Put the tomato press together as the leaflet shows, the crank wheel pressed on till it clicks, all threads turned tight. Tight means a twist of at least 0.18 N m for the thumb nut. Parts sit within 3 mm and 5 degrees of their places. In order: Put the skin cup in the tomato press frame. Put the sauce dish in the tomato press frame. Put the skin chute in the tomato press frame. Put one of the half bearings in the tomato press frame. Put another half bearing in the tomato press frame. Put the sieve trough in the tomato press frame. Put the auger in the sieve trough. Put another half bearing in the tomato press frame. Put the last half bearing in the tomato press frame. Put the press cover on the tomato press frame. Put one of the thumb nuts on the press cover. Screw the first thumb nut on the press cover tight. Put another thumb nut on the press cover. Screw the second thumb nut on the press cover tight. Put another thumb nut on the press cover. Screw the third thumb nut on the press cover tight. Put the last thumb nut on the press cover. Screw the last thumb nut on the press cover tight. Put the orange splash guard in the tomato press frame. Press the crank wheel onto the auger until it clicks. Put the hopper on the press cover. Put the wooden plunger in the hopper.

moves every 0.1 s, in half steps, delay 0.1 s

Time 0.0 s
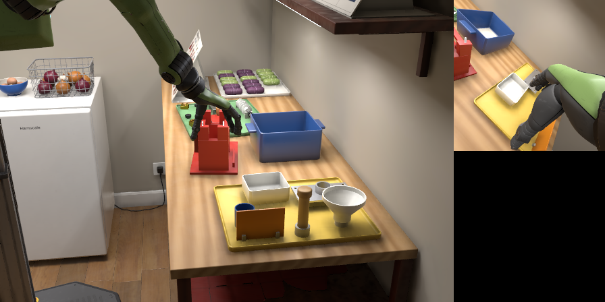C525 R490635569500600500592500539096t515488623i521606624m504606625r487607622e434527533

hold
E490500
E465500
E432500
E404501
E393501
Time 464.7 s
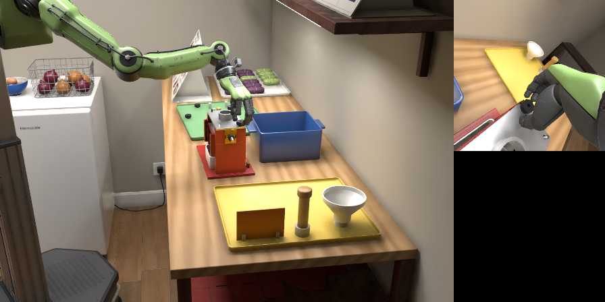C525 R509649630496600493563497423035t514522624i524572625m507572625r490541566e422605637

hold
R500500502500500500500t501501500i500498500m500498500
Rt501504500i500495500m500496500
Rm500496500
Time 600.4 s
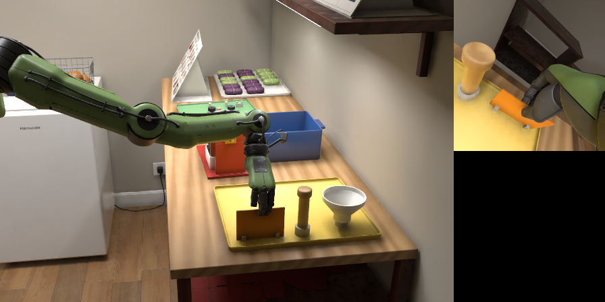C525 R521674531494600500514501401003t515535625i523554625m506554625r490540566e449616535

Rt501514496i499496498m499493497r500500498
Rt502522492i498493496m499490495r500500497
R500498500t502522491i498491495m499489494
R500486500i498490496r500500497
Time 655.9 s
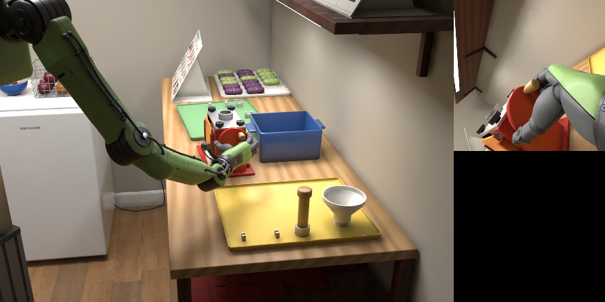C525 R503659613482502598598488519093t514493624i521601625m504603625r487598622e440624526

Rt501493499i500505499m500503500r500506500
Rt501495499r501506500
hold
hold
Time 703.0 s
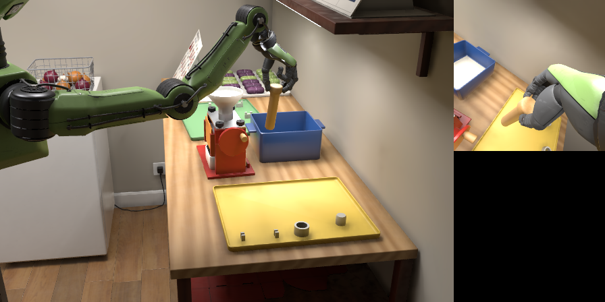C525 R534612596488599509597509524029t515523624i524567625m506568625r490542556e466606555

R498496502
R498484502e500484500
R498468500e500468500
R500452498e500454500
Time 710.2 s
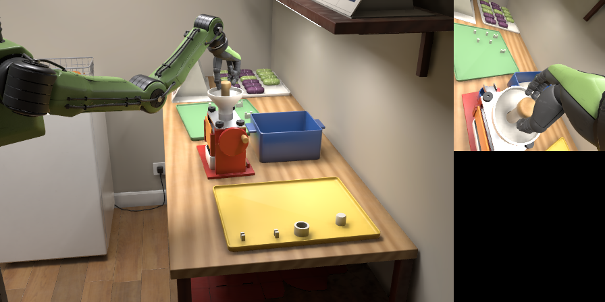C525 R498623646498600500561501579050t515514624i524579626m506579625r490540564e444610579

Rr500500502
R498494502t500501500
R498482502
R500466500
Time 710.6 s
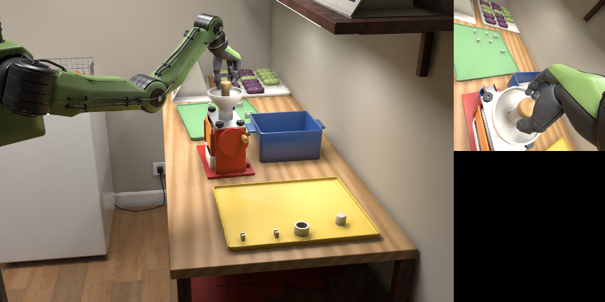C525 R498622646498600500561501579050t515514624i524579626m506579625r490540566e444609579

R500452500500500498500
R500438500
R500424502500500498500
R500416502498502498500
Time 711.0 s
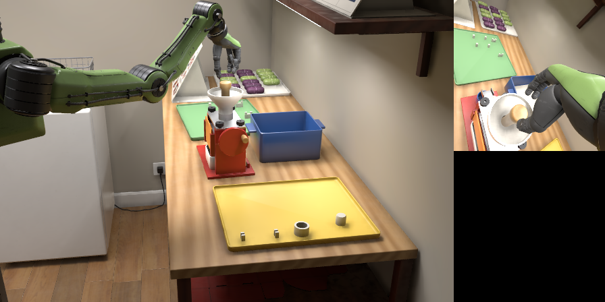C525 R498609646500600499561501579050t515514624i524579626m506579625r490540566e445600580

R498416500
R498432498
R498464498
R500490500500500500500
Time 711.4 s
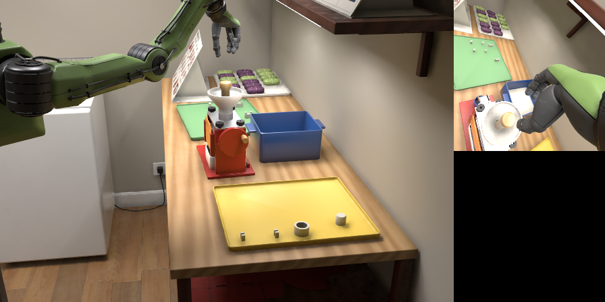C525 R497596646500600498562501579050t515514624i524579626m506579625r490540566e446588581

R502500500
hold
hold
hold
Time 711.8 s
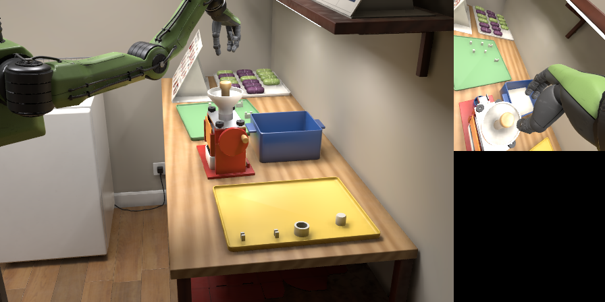C525 R498596646500600498562501579050t515514624i524579626m506579625r490540566e446588581

hold
hold
hold
hold
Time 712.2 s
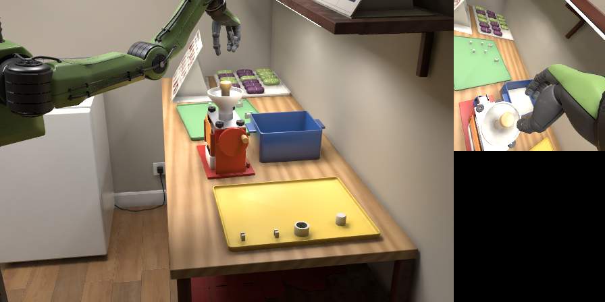C525 R498596646500600498562501579050t515514624i524579626m506579625r490540566e446588581

hold
hold
hold
hold
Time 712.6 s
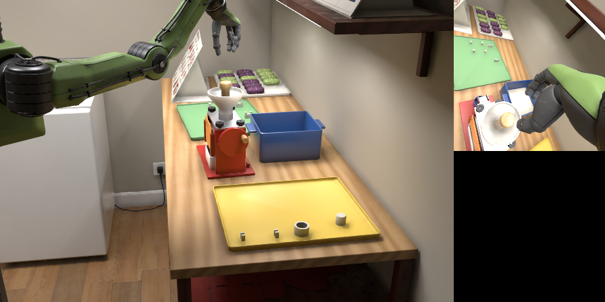C525 R498596646500600498562501579050t515514624i524579626m506579625r490540566e446588581

done
